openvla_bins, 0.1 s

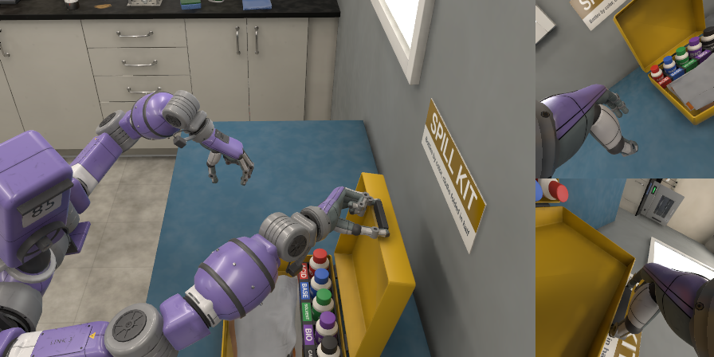R 217 74 1039, 98 13 12, -1 -62 79, 50, tips 15 2 124, 15 91 126, 6 44 64, -10 42 57. L -98 0 1349, 0 78 62, -100 1 -1, 56, tips 15 -11 124, 23 -82 126, 6 -83 125, -10 -40 66. Base. Camera 1838, 0 -78 -62

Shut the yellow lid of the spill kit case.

123 127 128 128 127 129 94 128 128 128 128 128 128 128 128 128 128 128 128 128 128 128 128 128 128 149 128 128 128 128 128 128 128 128 128 128 128 128 128 128 128
